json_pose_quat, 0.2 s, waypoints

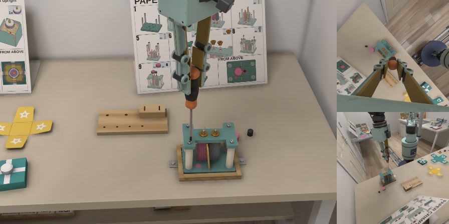R 500 -596 289, 0 0 -100, -64 76 0, 29. Base. Camera -322 -510 869, 77 -3 -63, -5 -100 0
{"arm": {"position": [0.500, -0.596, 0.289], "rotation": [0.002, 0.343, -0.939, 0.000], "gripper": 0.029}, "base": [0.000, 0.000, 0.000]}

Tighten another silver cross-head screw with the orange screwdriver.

{"arm": {"position": [0.500, -0.594, 0.289], "rotation": [0.002, 0.508, -0.861, -0.002], "gripper": 0.020}}
